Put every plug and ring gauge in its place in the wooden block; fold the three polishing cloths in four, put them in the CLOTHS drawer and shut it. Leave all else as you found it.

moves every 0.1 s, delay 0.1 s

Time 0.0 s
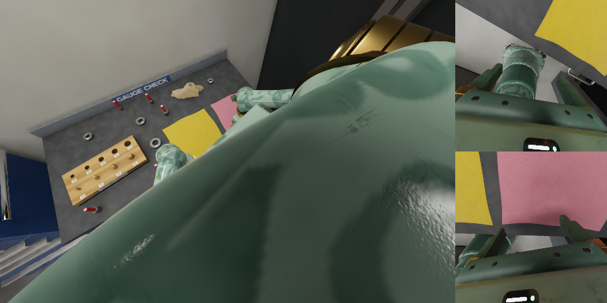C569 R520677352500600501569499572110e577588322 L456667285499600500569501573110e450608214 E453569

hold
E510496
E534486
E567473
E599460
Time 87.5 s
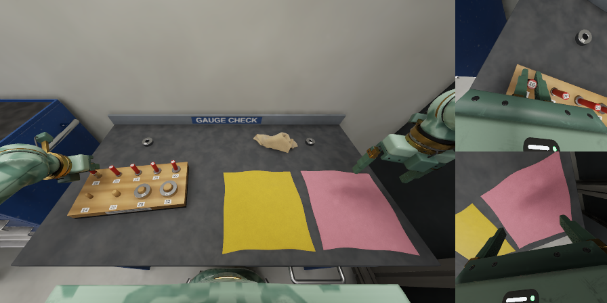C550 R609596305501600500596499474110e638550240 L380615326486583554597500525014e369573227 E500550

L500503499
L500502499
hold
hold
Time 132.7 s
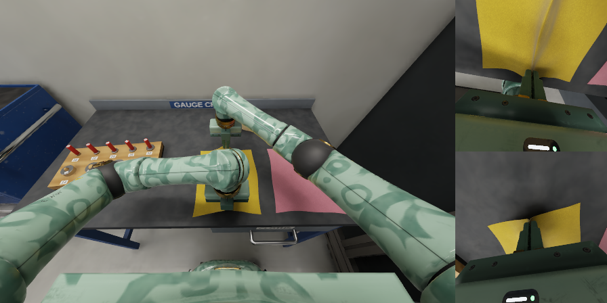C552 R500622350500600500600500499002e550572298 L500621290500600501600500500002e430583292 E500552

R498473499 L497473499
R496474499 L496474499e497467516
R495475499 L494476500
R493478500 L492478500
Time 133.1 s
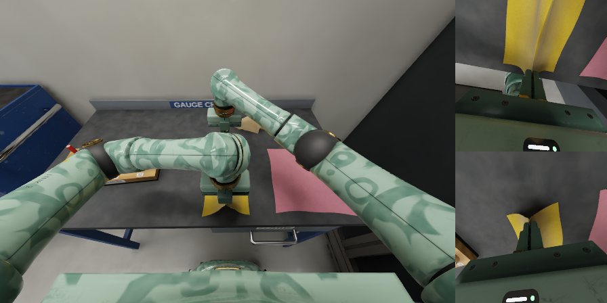C552 R499609350500600500600500499002e550565301 L498608290500600501600500499002e428568300 E500552

R489481500 L489481500
R483484499 L484483500
R479485499 L480486500
R481489499 L481490500e483492498
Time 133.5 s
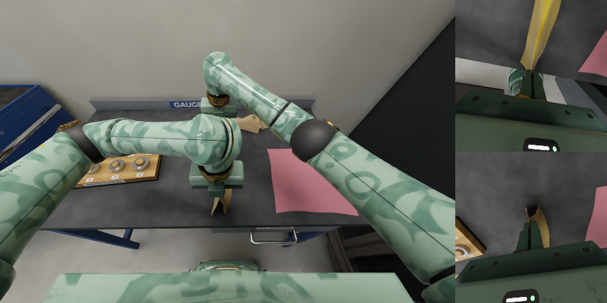C552 R493601350500600499600500499002e543559301 L492600290501600501600499499002e422560301 E500552

R487494499501500500500 L486493500e488496497
R494497500 L493497499
hold
hold
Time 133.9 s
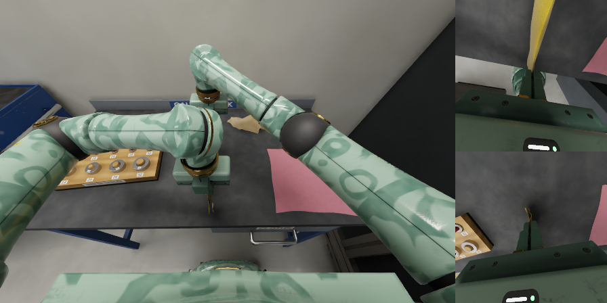C552 R488598350500600500600500499002e539557301 L487598290501600500600499499002e418559301 E500552

hold
hold
hold
L501499500
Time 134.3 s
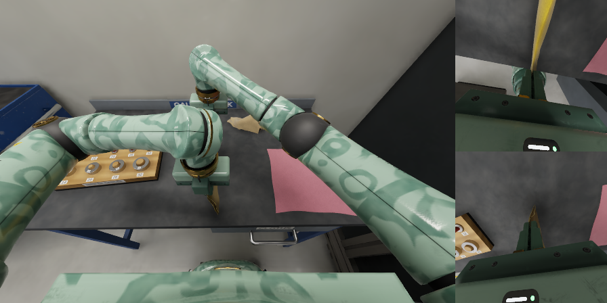C552 R488598350500600500600500499002e539557301 L487598290500600500600500500002e418559301 E500552

hold
L501500500
hold
hold
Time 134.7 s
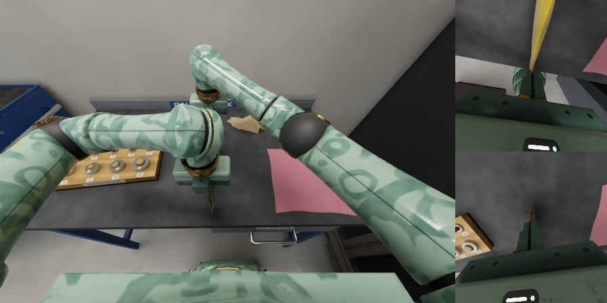C552 R488598350500600500600500499002e539557301 L488598290500600500600500500002e418559301 E500552

hold
R504503499 L505503499
R509507500 L510507499
R514511500 L514511499
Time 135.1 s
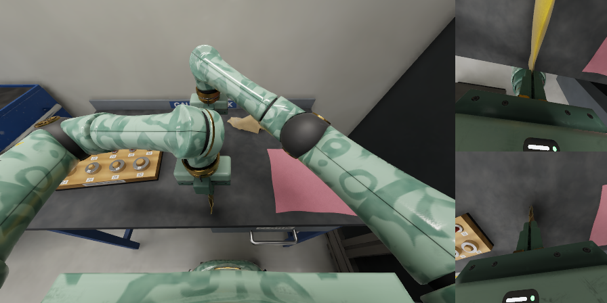C552 R489600350500600500600500499002e542559301 L489599290500600500600500499002e421560301 E500552

R517513500 L517513500
R518513499 L518513499500500500500e518514499
R519512499 L518513499e519515498
R519513499 L518513499e518514498
